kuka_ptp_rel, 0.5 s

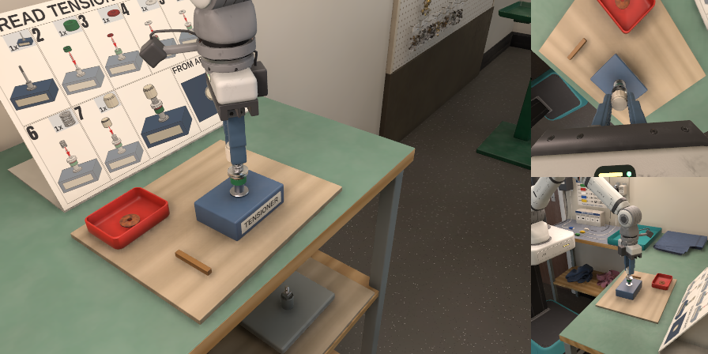R joints 0 45 78 0 57 -65, 700 0 118, 0 0 -100, 91 -42 0, 24. Torso joints 490. Camera 235 309 457, 65 -50 -57, -63 -78 -4

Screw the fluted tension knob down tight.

PTP_REL {A1 0.05, A2 -0.08, A3 0.18, A4 0.19, A5 -0.23, A6 59.68}
GRIP(17.9)
